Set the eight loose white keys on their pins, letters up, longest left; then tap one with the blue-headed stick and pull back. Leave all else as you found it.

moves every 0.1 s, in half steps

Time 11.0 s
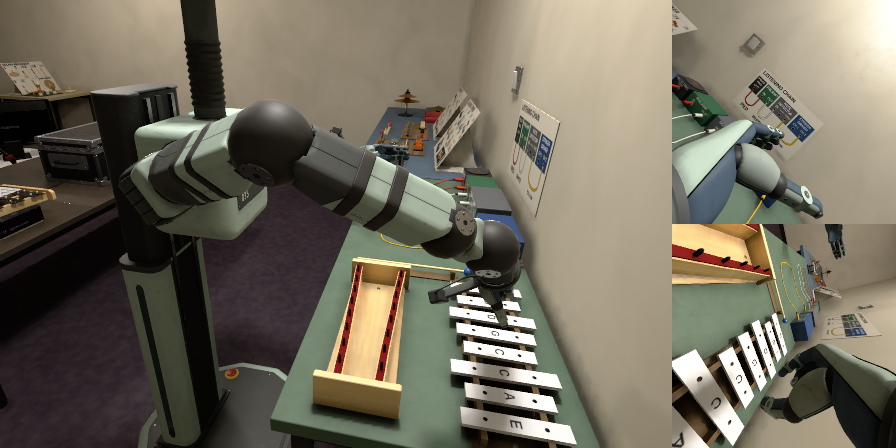C526 R569603381542591495517497599020t513517604i513562605m505536563r491534556e483530357 L543574517552484416415504447081t513510603i518411604m503411605r489410602e433583573

R505518486
R508536477
R512552473
R510564475500502500500
R509564481
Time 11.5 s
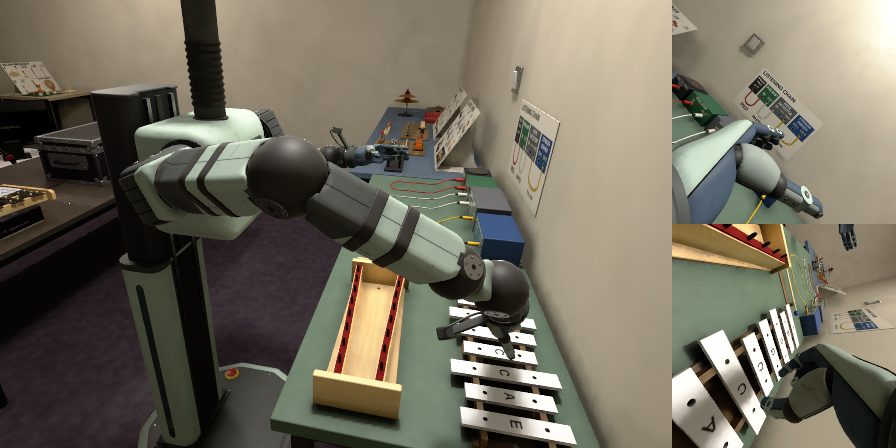C526 R572617375542591495518498598020t513517604i513562605m505536563r491534556e487539357 L543574517552484416415504447081t513510603i518411604m503411605r489410602e433583573

R503548490
R500530496
R498514498
hold
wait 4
R496496498
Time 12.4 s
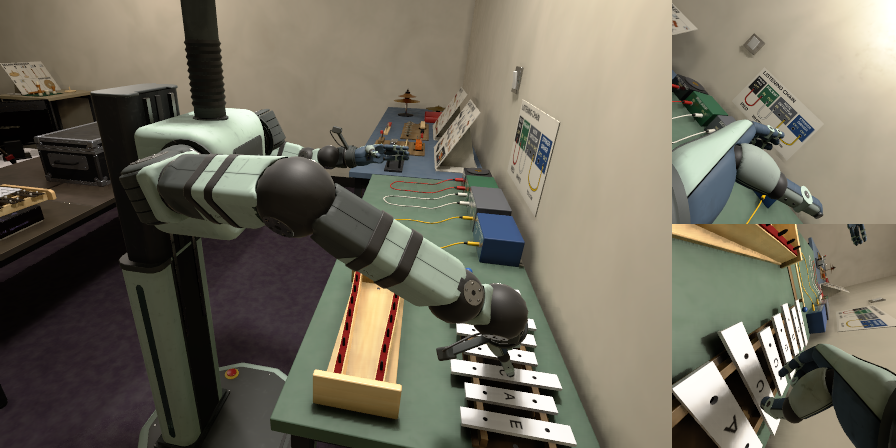C526 R573623374542591495518498598020t513517604i513562605m505536563r491534556e489545357 L543574517552484416415504447081t513510603i518411604m503411605r489410602e433583573

hold
hold
hold
R498512498
R498524496
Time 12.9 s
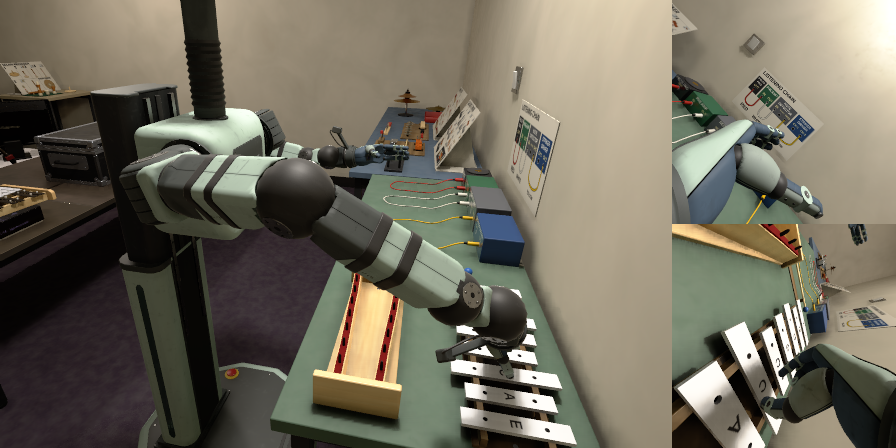C526 R572624374542591494518498598020t513517604i513562605m505536563r491534556e489545357 L543574517552484416415504447081t513510603i518411604m503411605r489410602e433583573

R498526498
R498522500
R498516500500502500500
R498508500
hold
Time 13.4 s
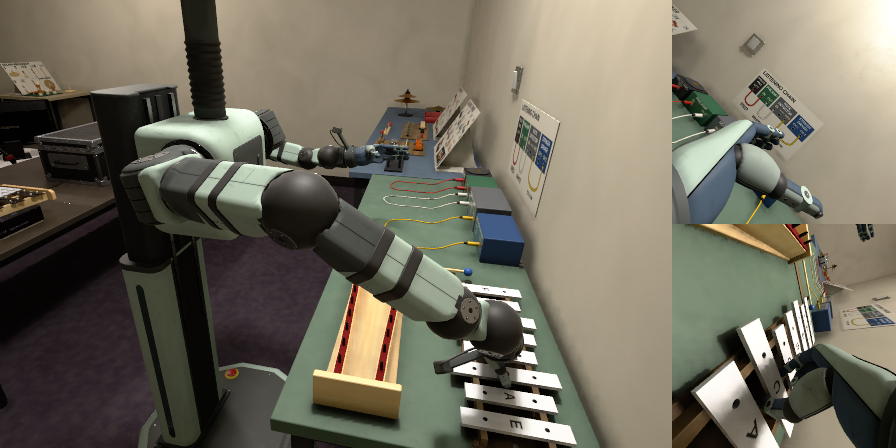C526 R573629373542591494519498598020t513517604i513562605m505536563r491534556e491549357 L543574517552484416415504447081t513510603i518411604m503411605r489410602e433583573

hold
R498500498
hold
Rt500502500
Rt500505500i500496500
Ri500493500
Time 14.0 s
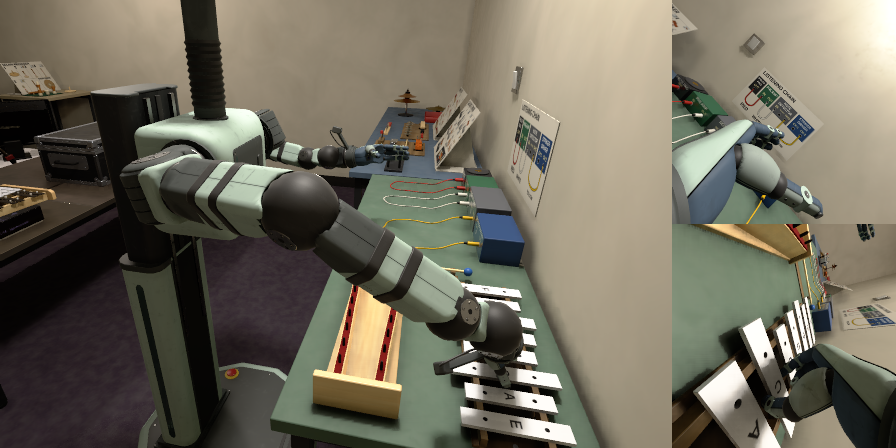C526 R573629373542591494519498598018t513518604i513562605m505536563r491534556e491549357 L543574517552484416415504447081t513510603i518411604m503411605r489410602e433583573

Rt500504500i500491500
Rt500501500i499500500
Rt500506499i500497499m500500498r500500498
R498496500t500507499m500500497e496504494
R496480502t501508499i501494499r500500497
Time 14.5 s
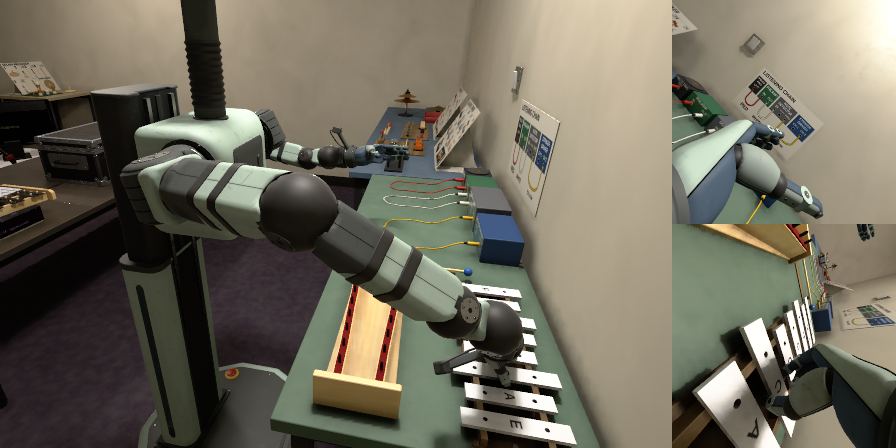C526 R573629373542591494519498598015t513521605i513560605m505537561r491534554e490549356 L543574517552484416415504447081t513510603i518411604m503411605r489410602e433583573

R492460507t500507499m500500497
R483434519i501493499m500500497r500500498
R472418534r500500498
R455432553m500500497r500500498
R445458572
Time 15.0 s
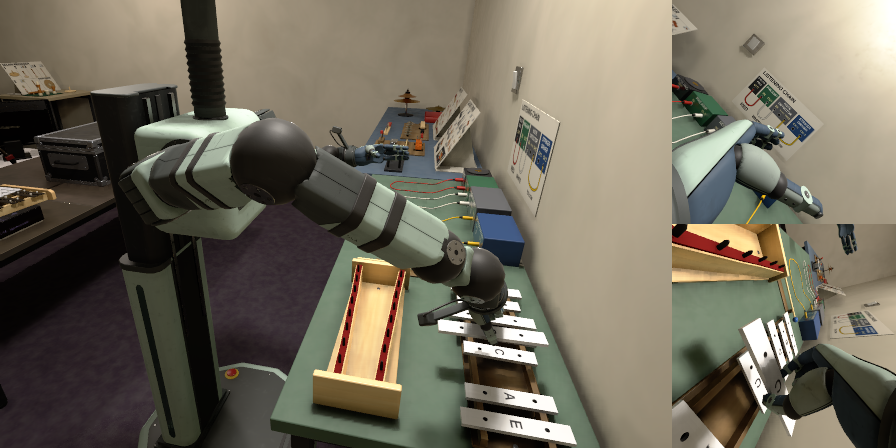C526 R567613381542590494519497598015t513521605i513559605m505537557r491534551e484534355 L543573517552484416415504447081t513510603i518411604m503411605r489410602e433583573

R437480580r500501498
R436492585
R436498587500500500500
R436500587e493476511
R434500587e497480512
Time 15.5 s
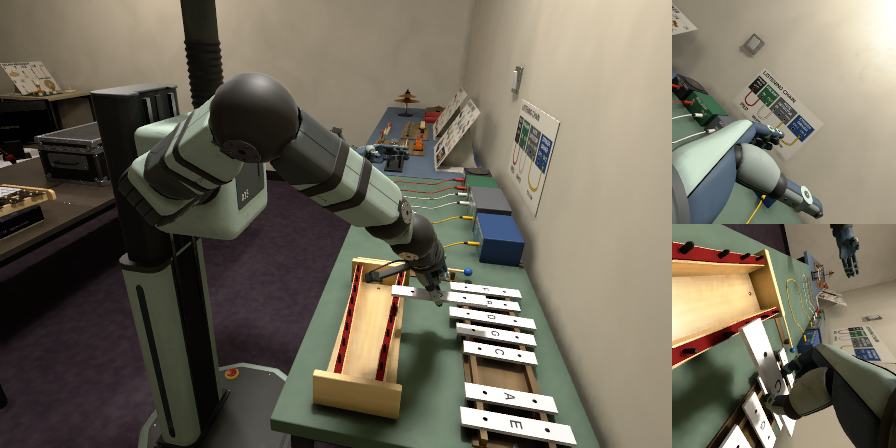C526 R548611407542591494519498598015t513521605i513559605m505537556r491535549e479523357 L543574517552484416415504447081t513510603i518411604m503411605r489410602e433583573

R434498587e503480520
R436498587e510480527
R436500587
R436500587
R439500580
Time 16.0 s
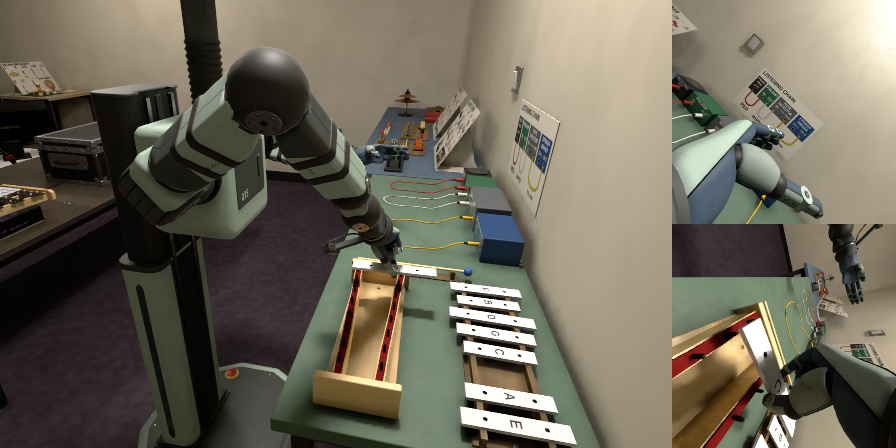C526 R531611430542591494519498598015t513521605i513559605m505537556r491535549e482518365 L543574517552484416415504447081t513510603i518411604m503411605r489410602e433583573

R452504561
R469506540
R483504519
hold
hold
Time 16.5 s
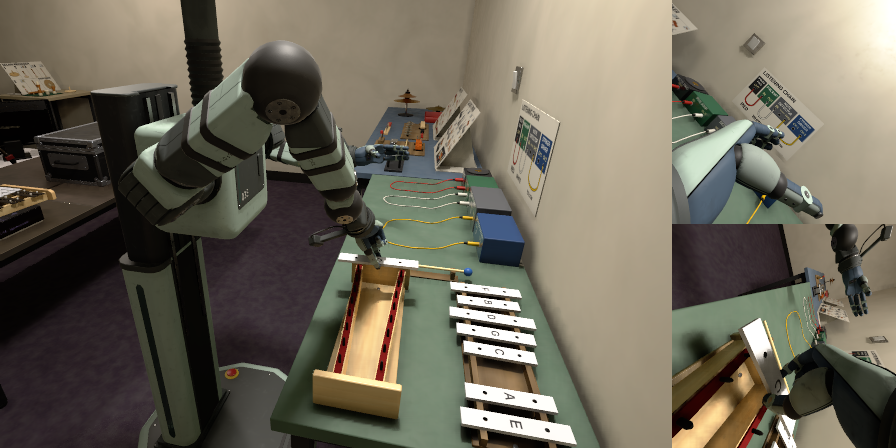C526 R526612438541591494519498598015t513521605i513559605m505537556r491535549e485516372 L543574517552484416415504447081t513510603i518411604m503411605r489410602e433583573

hold
R498500498500502498500
R500502500
R500504502
R502506502
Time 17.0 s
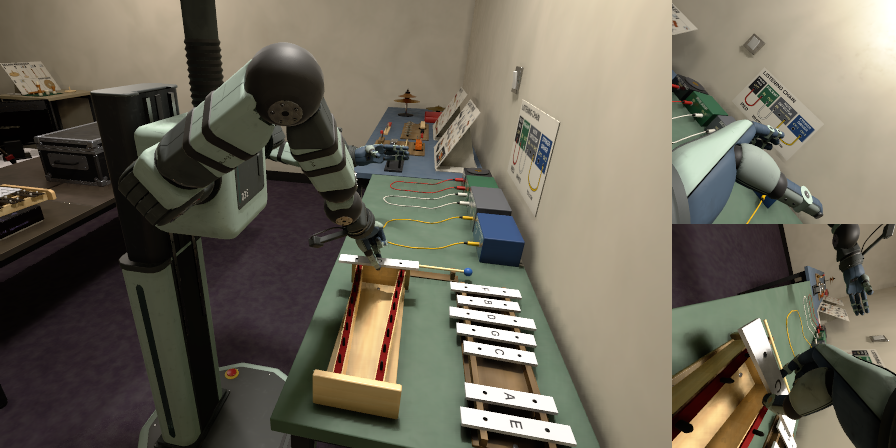C526 R526613438542591493520498598015t513521605i513559605m505537556r491535549e486517373 L543574517552484416415504447081t513510603i518411604m503411605r489410602e433583573

R502506502500502500500
R500506502
R500506502
R500506502
R502506502502502500500
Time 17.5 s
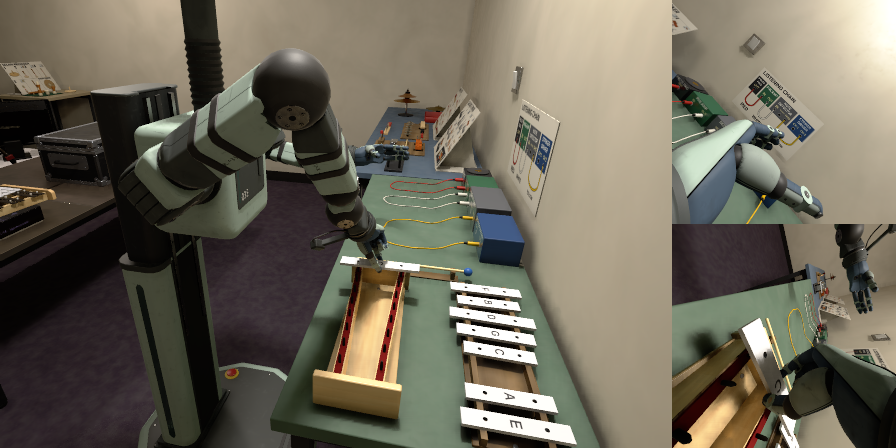C526 R527615439542591493521498598015t513521605i513559605m505537556r491535549e488518374 L543574517552484416415504447081t513510603i518411604m503411605r489410602e433583573

R500506500
R498506498500500500500
R498508498
R498508500
R498508500
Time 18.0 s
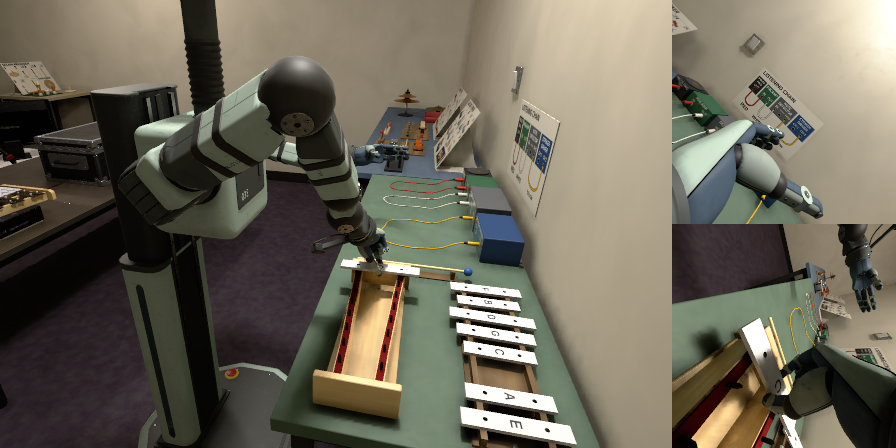C526 R527618439541591493522498598015t513521605i513559605m505537556r491535549e489520374 L543574517552484416415504447081t513510603i518411604m503411605r489410602e433583573

R498506498
R496508498
R496508498
R498508498
R498506498
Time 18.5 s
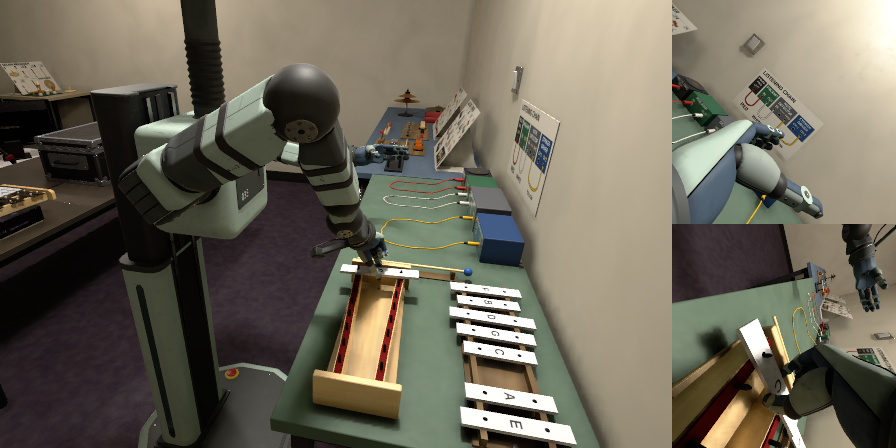C526 R527620439541591493522498598015t513521605i513559605m505537556r491535549e490522375 L543574517552484416415504447081t513510603i518411604m503411605r489410602e433583573

R498504498
hold
hold
Rt500505499i500495499
R498496498t500502500i500498500
R500484496t500499500i500501500
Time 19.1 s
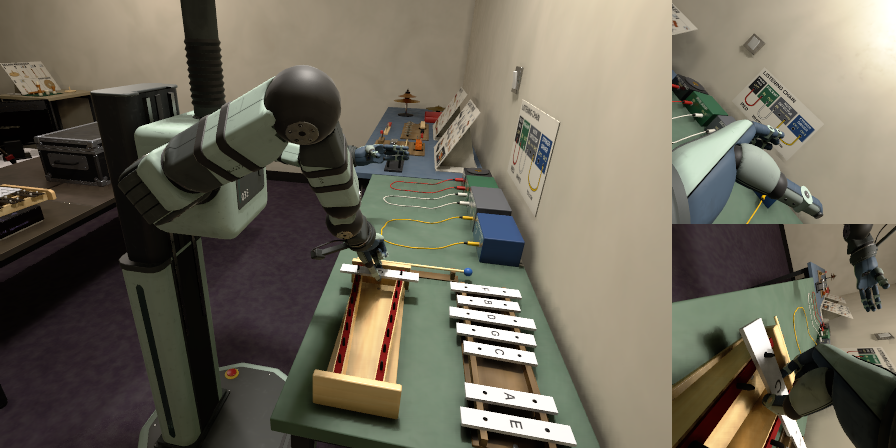C526 R527620439541591493522498598015t512521605i513560605m505537556r491535549e491522374 L543574517552484416415504447081t513510603i518411604m503411605r489410602e433583573

R504470494
R525460484t500499500i500501500
R550460471t500498500i500501500m500500501r500500501
R569474459t500496500i500502500m500500504r500499503e491504479
R581488454i500501500m500500505r500499504e503518482
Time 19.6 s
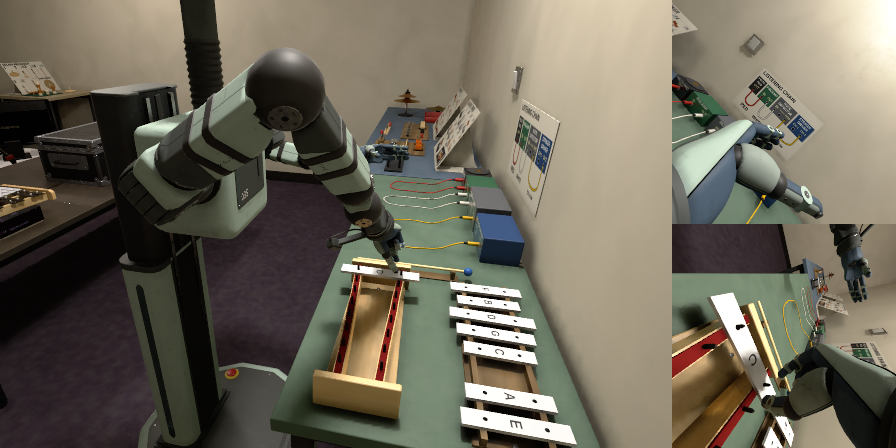C526 R535612435542591493521498598017t512519605i513561605m505537556r491535550e486519371 L543574518552484416415504447081t513510603i518411604m503411605r489410602e433583573

R585498454t500498500m500500505r500499504e511524489
R585498454500502498500r500500503e516528495
R583498454
R583498454m500500501r500500501
R583502454
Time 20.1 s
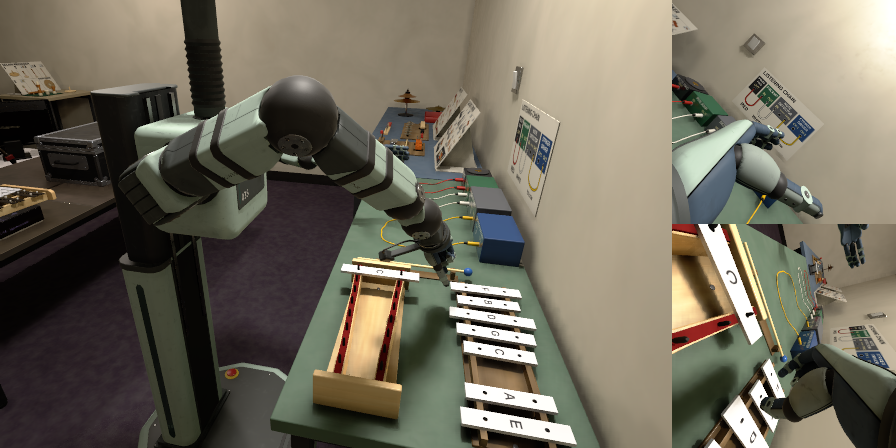C526 R561612421542590493522498598020t512516605i513562605m505536562r491534555e490526370 L543574517552484416415504447081t513510603i518411604m503411605r489410602e433583573

R581508456
R574526461
R562542468
R541542477
R519532487
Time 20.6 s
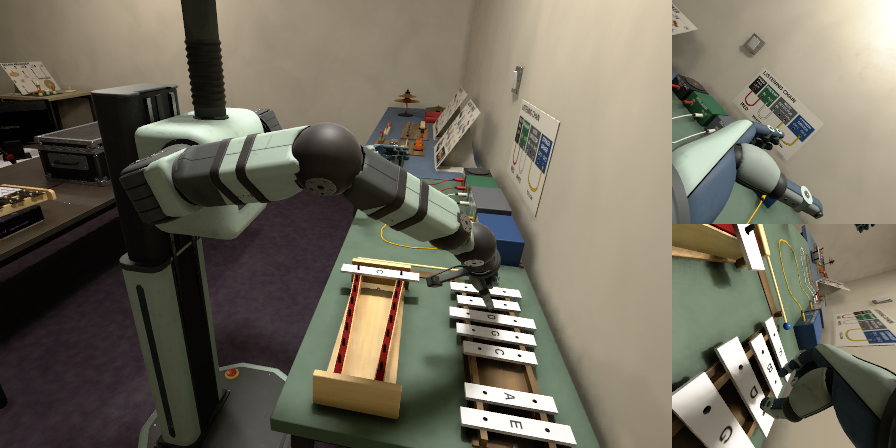C526 R579620412542590492522498598020t512516605i513562605m505536562r491534555e498540374 L544574517552484416415504447081t513510603i518411604m503411605r489410602e433583573

R506516496
hold
R498498498
hold
hold
hold
